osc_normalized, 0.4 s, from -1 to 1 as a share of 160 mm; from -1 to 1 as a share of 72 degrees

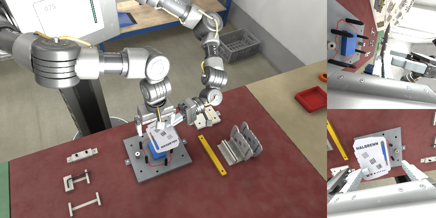R 532 49 189, -1 0 -100, -26 -97 0, 110. L 535 105 153, -9 -98 -16, -4 -15 99, 4. Camera 914 -244 911, -47 40 -79, 63 78 2

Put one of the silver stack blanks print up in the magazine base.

[0.007, 0.017, 0.001, -0.002, 0.005, -0.017, -1.00, -0.088, -0.090, 0.007, -0.092, 0.030, -0.011, 1.00]
